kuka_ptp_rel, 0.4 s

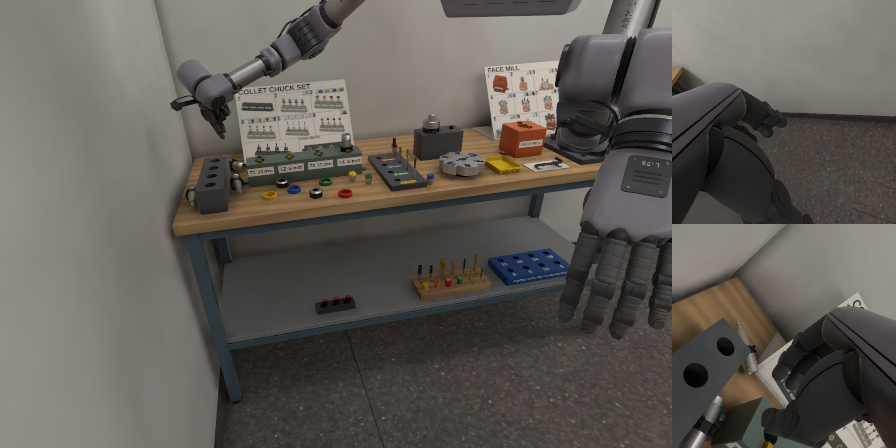R joints -7 57 71 25 -102 107, 209 -749 1019, -28 7 -96, -59 -80 11, 27, tips 15 26 124, 22 68 125, 5 67 125, -11 40 66, -27 38 60. L joints 20 -3 102 -3 -85 -1, 569 255 1085, 0 0 -100, -100 0 0, 96, tips 15 12 123, 26 -105 124, 5 -106 125, -16 -106 122, -40 -102 103. Torso joints 635. Base. Camera 985 237 1357, -70 -51 -49, -57 82 -5

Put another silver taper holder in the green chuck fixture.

R: PTP_REL {A1 -1.40, A2 1.13, A3 3.19, A4 2.71, A5 1.41, A6 -25.04}
